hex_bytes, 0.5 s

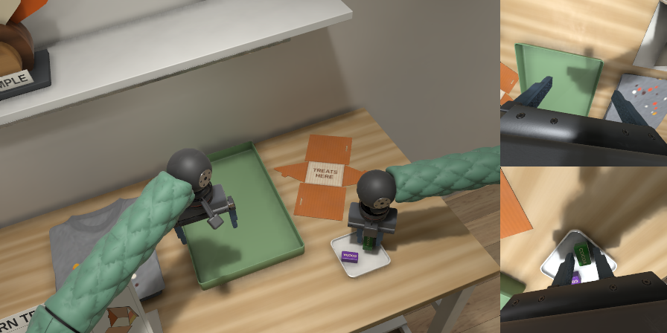R 196 1018 635, 0 100 0, 96 0 -28, 35. L -192 843 576, 0 100 0, -95 0 -30, 110. Base. Camera 1847, -8 74 67, 99 11 0

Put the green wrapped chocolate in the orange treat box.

8057FE7FF7FA802800BF1800800800800800800000800800800
